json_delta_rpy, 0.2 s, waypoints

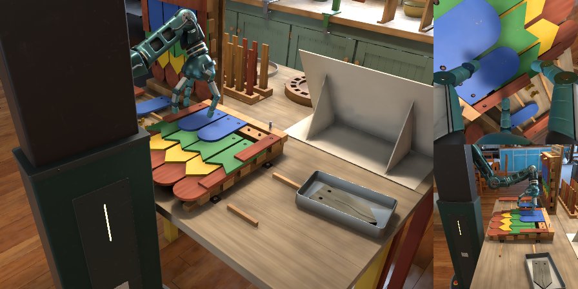R 84 -393 107, -3 28 -96, 80 59 15, 101, tips 0 -59 153, 51 30 153, -50 29 152. Base. Camera -787 204 633, 66 -53 -53, -62 -79 1

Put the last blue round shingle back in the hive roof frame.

{"arm": {"position": {"x": 53.2, "y": 6.2, "z": -0.2}, "rotation": {"roll": -1.1, "pitch": -0.3, "yaw": -1.0}, "grip": 0.69, "thumb": {"thumb_x": 0.0, "thumb_y": 0.2, "thumb_z": 0.0}, "index": {"index_x": 0.1, "index_y": 0.5, "index_z": 0.0}, "middle": {"middle_x": 0.4, "middle_y": 0.0, "middle_z": 0.0}}}
